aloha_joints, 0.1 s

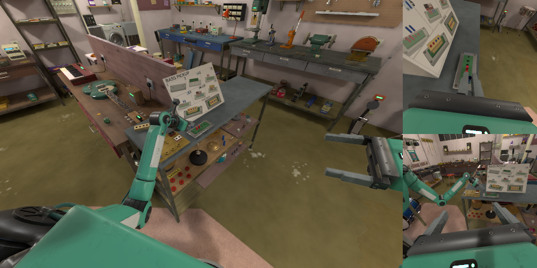R joints 26 27 10 125 -78 91 -32, 474 -198 1156, 17 95 -26, 98 -15 10, 110. L joints 23 12 7 103 -145 78 -24, 705 296 947, 74 -34 -57, -42 -91 0, 9. Torso joints 643. Base. Camera 133 28 1446, 69 25 -67, 34 -94 0
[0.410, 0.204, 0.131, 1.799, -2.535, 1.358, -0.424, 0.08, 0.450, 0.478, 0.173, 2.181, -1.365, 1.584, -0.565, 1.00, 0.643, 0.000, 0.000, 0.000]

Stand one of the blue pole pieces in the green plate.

[0.498, 0.171, 0.085, 1.650, -2.579, 1.286, -0.442, 0.00, 0.452, 0.479, 0.173, 2.181, -1.364, 1.584, -0.564, 1.00, 0.642, 0.000, 0.000, 0.000]
